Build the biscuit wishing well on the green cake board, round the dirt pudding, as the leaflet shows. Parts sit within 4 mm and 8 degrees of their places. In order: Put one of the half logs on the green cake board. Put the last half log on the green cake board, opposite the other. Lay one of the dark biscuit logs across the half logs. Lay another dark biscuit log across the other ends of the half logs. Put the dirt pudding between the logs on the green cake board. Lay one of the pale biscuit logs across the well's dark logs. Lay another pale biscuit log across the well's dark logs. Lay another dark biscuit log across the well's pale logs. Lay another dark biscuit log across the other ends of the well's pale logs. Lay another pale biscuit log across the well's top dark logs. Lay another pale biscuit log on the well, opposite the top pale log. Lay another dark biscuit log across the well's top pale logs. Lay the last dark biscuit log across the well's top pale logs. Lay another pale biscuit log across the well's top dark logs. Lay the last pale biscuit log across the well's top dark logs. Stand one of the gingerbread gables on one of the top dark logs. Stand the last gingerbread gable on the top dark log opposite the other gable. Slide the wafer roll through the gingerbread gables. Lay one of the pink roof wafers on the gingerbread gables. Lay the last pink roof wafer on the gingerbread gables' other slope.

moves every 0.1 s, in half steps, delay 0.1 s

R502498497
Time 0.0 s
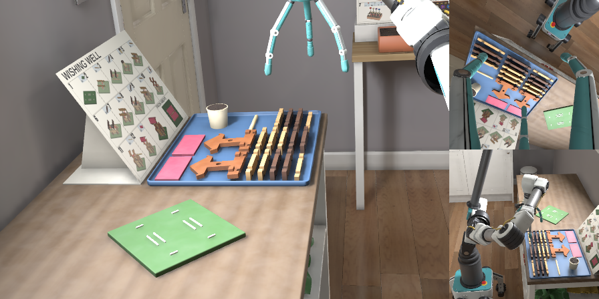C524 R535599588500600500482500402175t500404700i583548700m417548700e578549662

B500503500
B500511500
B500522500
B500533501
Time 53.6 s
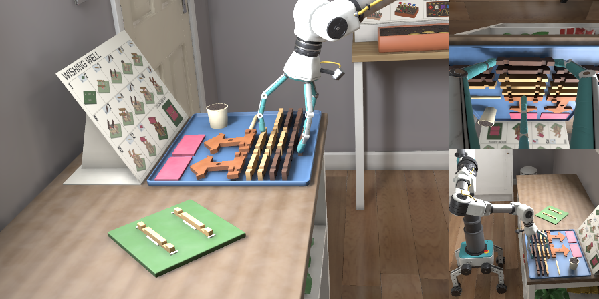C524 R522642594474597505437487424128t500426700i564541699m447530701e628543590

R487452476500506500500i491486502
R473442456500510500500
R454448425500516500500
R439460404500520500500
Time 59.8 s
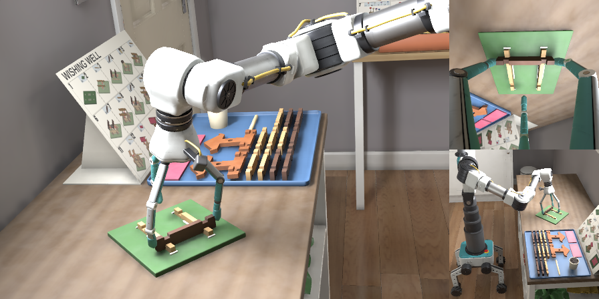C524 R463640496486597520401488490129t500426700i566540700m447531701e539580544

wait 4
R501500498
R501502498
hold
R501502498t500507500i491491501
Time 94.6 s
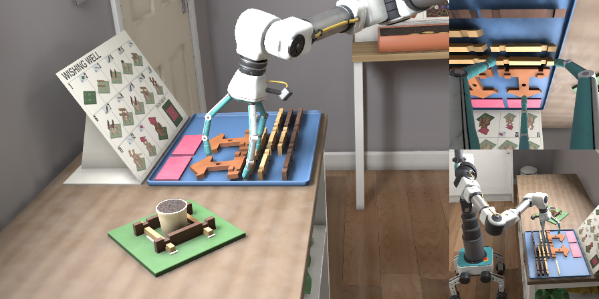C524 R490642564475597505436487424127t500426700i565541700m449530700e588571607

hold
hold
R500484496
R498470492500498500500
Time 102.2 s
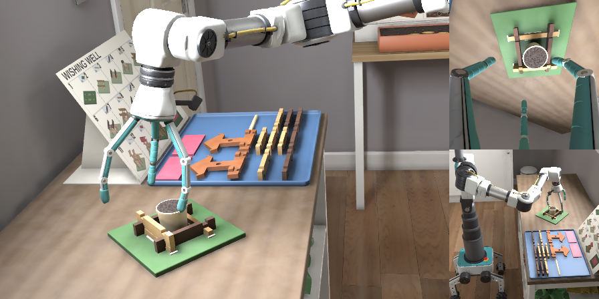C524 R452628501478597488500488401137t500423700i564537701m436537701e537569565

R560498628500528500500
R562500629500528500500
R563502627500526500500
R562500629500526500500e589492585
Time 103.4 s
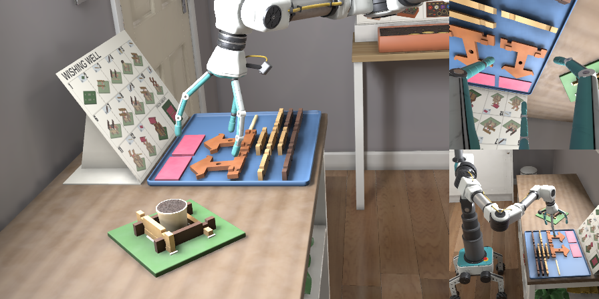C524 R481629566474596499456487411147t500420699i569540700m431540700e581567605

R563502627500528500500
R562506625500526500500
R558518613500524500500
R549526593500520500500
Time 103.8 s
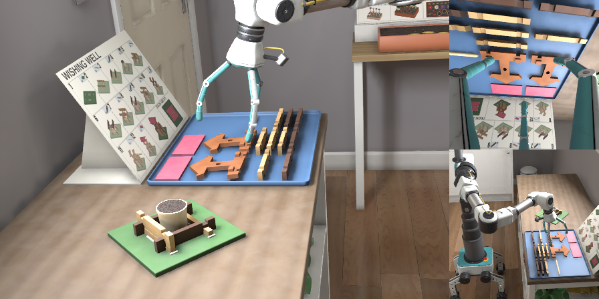C524 R491630588474597503443487419147t500420699i569540700m431540700e597562611

R532530562
R519528535500508500500
hold
R503508502
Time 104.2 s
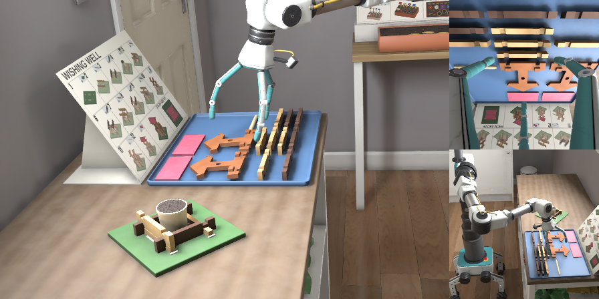C524 R497635598474597504437487424147t500420699i569540700m431540700e605560613

hold
hold
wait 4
R499504497502500501500
R499514497
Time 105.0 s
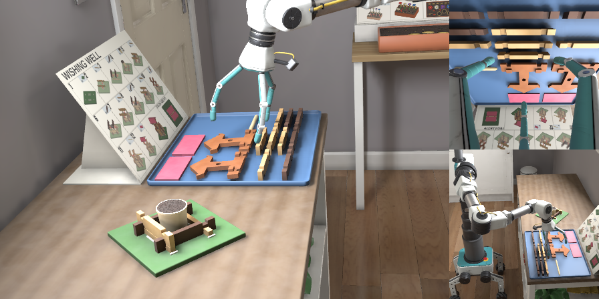C524 R497636599475597504437487424147t500420699i569540700m431540700e605561613

R499526497
R501530498
R501526498
R503518499
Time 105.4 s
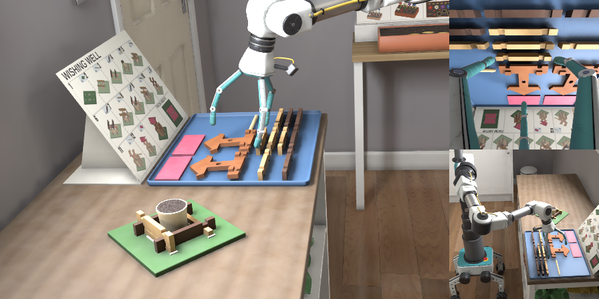C524 R496639599474597505437487424147t500420699i569540700m431540700e605562613

R501508498
R501502498
hold
Rt500503500i498499500m502499500
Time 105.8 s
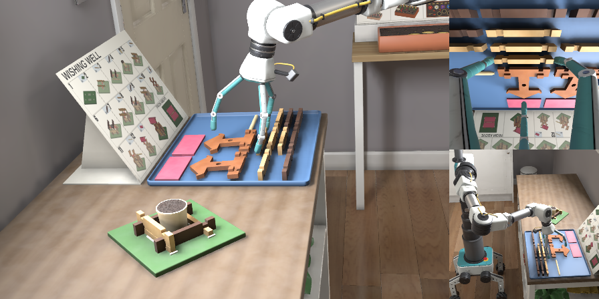C524 R496642599474597505437487424147t500420699i569540700m431540700e605562613

Rt500509500i494496500m507496500
Rt500512500i490494500m510494500
Rt500501500i499499500m501500500
Rt500503501i494493502m502499501
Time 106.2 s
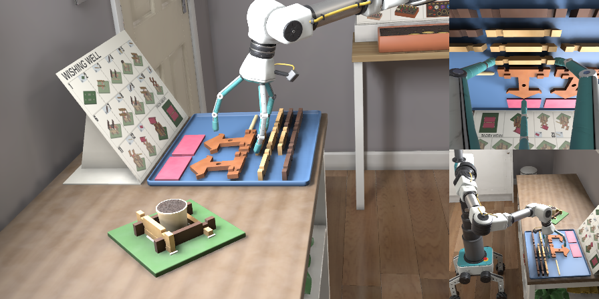C524 R496642599474597505437487424137t500425699i567541699m438536700e605563613

Rt500507502i489489503m507496502
Rt500509501i489491502
Rt500511501i489490501m507496500
hold
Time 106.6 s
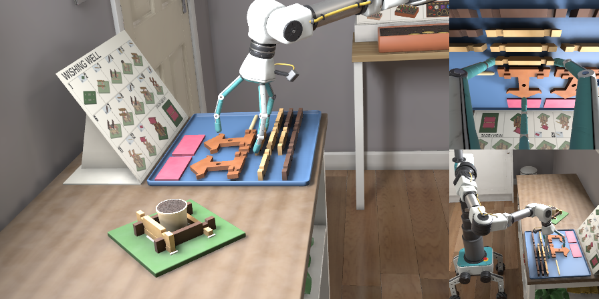C524 R496642599474597505437487424131t500425700i565540700m444533701e605563613

Ri491488501
hold
hold
R500484496
R499470490
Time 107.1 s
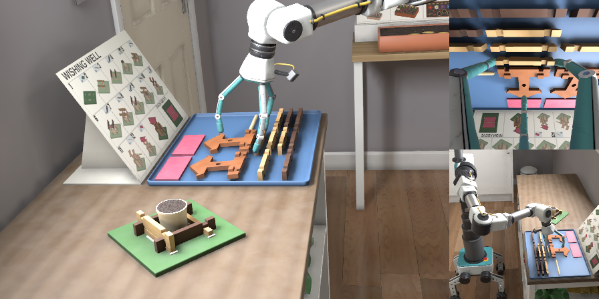C524 R496642599474597505437487424128t500426699i565541700m447531701e605563613

R492452471500494500500i491487501e490486501
R484442446501488498500
R472448415501480498500
R462458390500474500500
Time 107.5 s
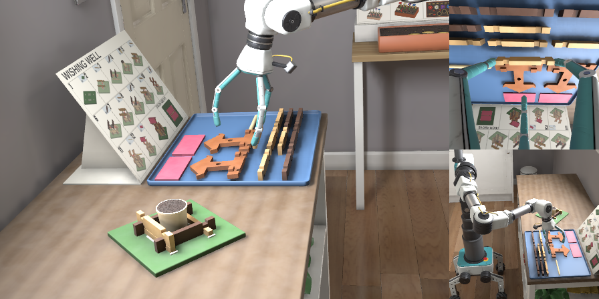C524 R495635594474597504440487421128t500426699i565541699m447531701e603561613

R457474375500472500500
R456482370498470499500
R457488368500470500500
R455490367500470500500
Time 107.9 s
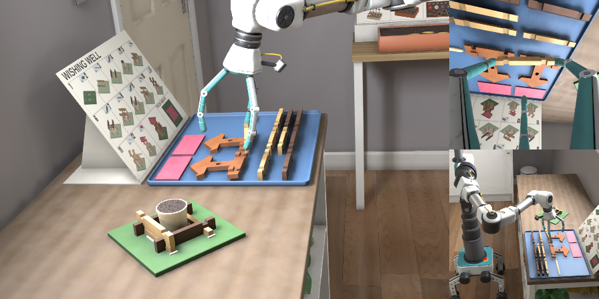C524 R487631574474597500453487413128t500426699i565541699m447531701e592564610

R455490367500470500500e417518463
R457490368500470500500i491486502
R457490368500468500500
R458490366499468502500
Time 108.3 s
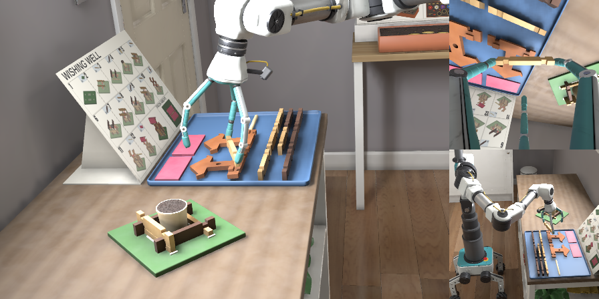C524 R480630552475597496468487406129t500426699i566540699m447531701e578568604

R458490366499468502500
R458490366500470500500
R458490366500470500500
R458490366500470500500
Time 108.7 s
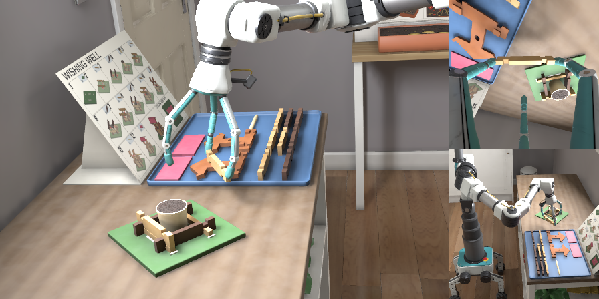C524 R472629530476597491486487402129t500426699i567540699m447531701e563571594

R459494367500470500500
R460500370500470500500e426500422
R466510383501472503500
R472520403501478503500
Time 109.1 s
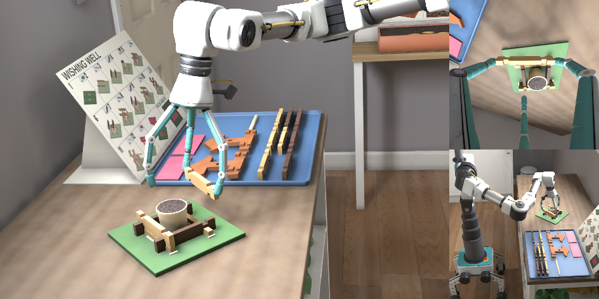C524 R465628508479597487503487401129t500426699i567540699m447531701e549572581

R483526436499486502500
R491524464499492502500
R498516485
hold
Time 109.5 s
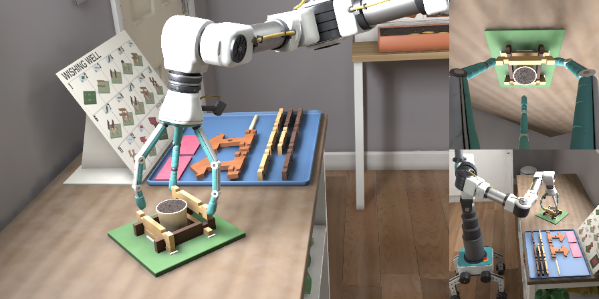C524 R462633498479597485511487401129t500426699i567540699m447531701e543573572

hold
hold
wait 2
R501498498501500498500
hold
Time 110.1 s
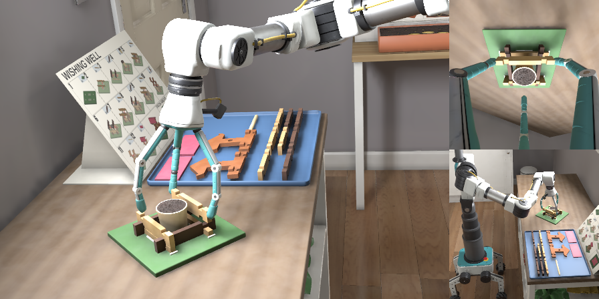C524 R462633498479597485512487402129t500426699i567540699m447531701e543574572

hold
hold
R501502498503500499500
R500508500504502498500
R500512500i489488502
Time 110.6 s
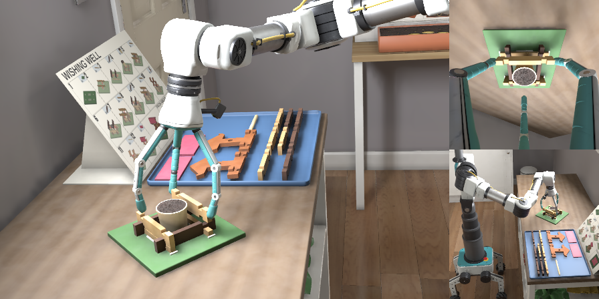C524 R462634498480597485511488401129t500426699i567540699m447531701e543574572

R501514498
R502512497
R502510497
R501506498
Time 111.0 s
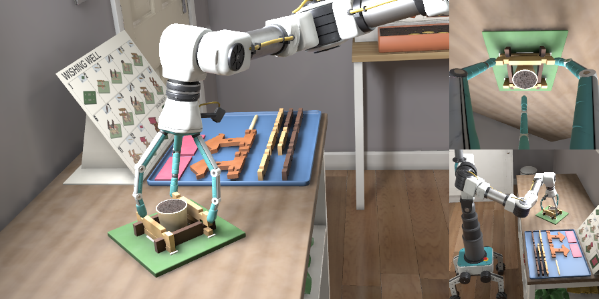C524 R462636498481597487510489401129t500426699i566540699m447531701e542575571

R501504498
R501502498
hold
hold
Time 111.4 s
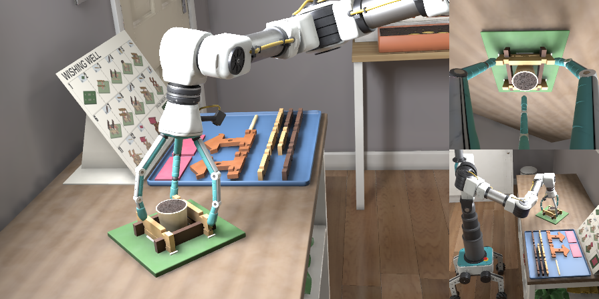C524 R462637498480597487510489401129t500426699i566540699m447531701e542575571

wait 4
R501500498
hold
R502502497
R502502497t500507501i491491502
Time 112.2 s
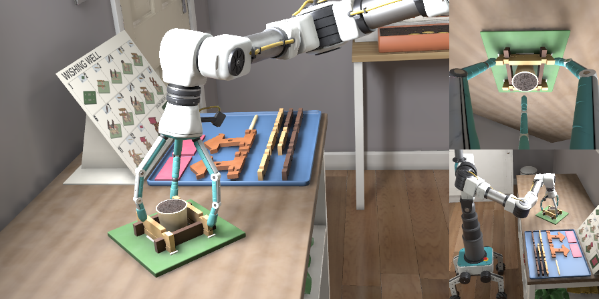C524 R462638498480597487510489401129t500426699i566540699m447531701e542575571

Rt500502500i497497501
Rt500499500i501500500
Rt500499500i501500500m499501500
Rt500498500i502500500m498501500
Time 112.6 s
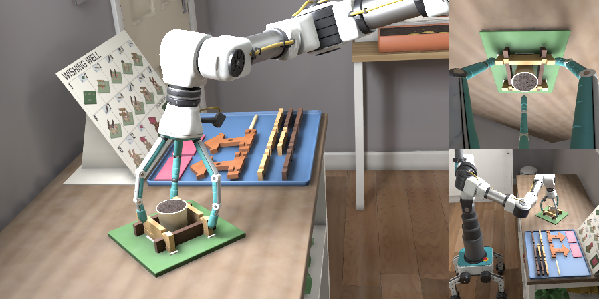C524 R462638498480597487511489401131t500424699i567541699m447531701e542576570

Rt500498500i502501500m497502500
Rt500495500i505502500m493504500
Rt500493500i507503500m484509499
Rt500495500i504501500m486508499
Ri500499500m491505499
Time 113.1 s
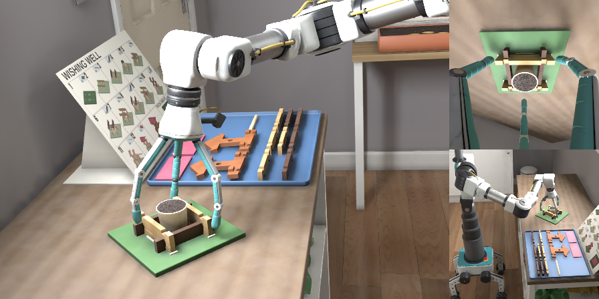C524 R462638498480597487510489401151t500417699i575544699m434538701e542576570

Ri497498500
Ri498498500
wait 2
R503486499
R506476506500504500500
R519462523500510500500
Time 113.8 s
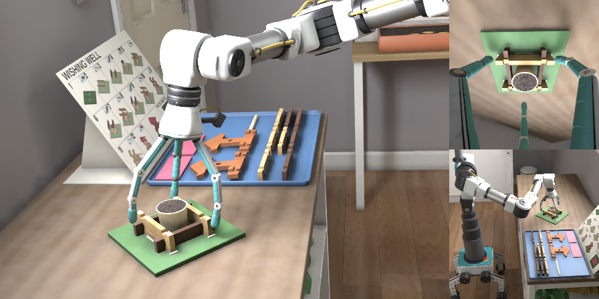C524 R462638498480597487510489401153t500416699i572542699m429541700e543576571

R535458543500518500500t500503500i498499500m501499499
R554462566499526502500t500505501i494497501m504497501
R567472586499532502500t500502500i498499500m501500500
R576484598500536500500
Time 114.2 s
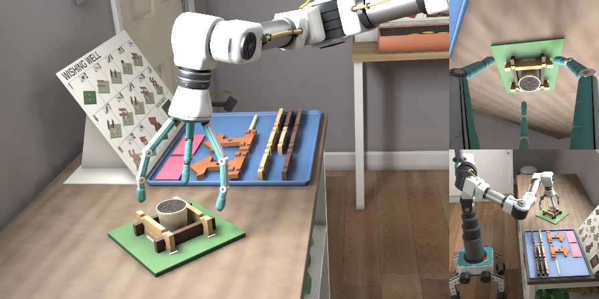C524 R468632506479597489500489401146t500420700i568540700m431539700e546574577

R581490601500538500500
R583496602500538500500e591490581
R581494601500540500500
R581496601500540500500
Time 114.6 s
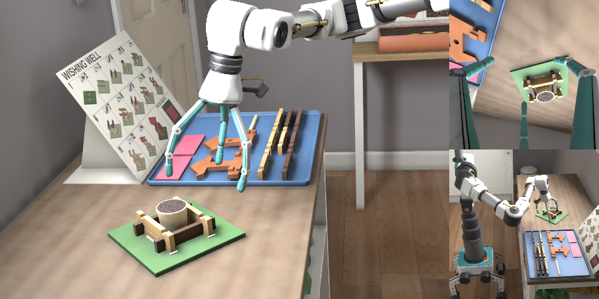C524 R480630523476597493479488403148t500419699i569540699m431541700e560573591

R581496601500538500500
R581496601500538500500
R582496600500538500500
R582500600500538500500
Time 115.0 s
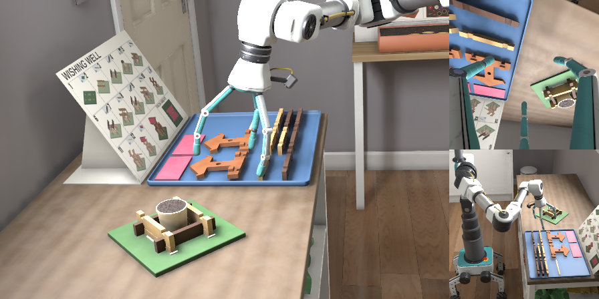C524 R493630541474597498458487410148t500419699i569540699m431541700e577571602

R580506596500536500500
R569516582500532500500
R555524564500526500500
R537528539
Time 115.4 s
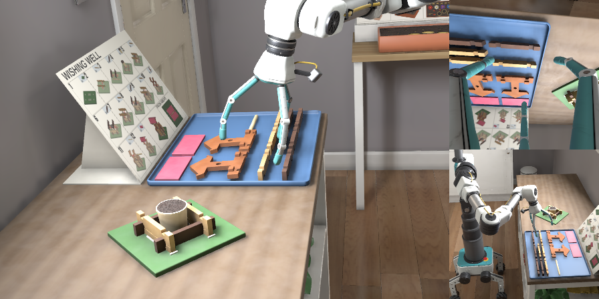C524 R506632557474596503441487420148t500419699i569540699m431541700e595566610

R521524520501508498500
R507514507
hold
hold
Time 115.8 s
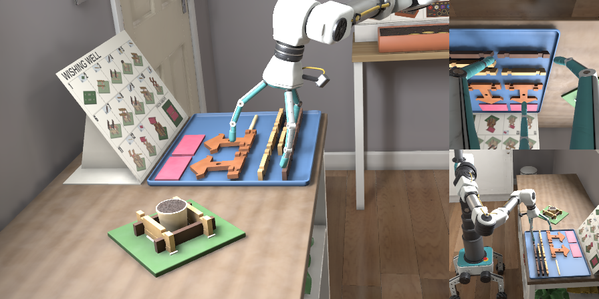C524 R509636561475597505437487424148t500419699i569540699m431541700e601565612

R502498497
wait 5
R501504498
R503514499
R504526498500502500500
